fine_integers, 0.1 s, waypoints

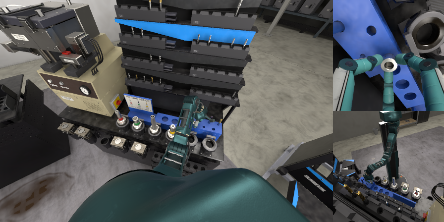R 329 -450 155, 0 0 -100, 33 94 0, 26, tips 0 -21 152, 19 11 152, -19 11 153. Base. Head -35 52. Camera 92 -44 835, 50 -35 -79, -57 -82 0
32917,-44981,15499,-5237,-30971,-6,2644,0,-2076,15211,1930,1114,15207,-1863,1076,15260,0,0,0,-6118,9100

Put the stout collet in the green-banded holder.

33023,-44816,18004,-5264,-31080,117,1241,0,-1448,14974,1099,654,14816,-895,552,14821,0,0,0,-6091,9100
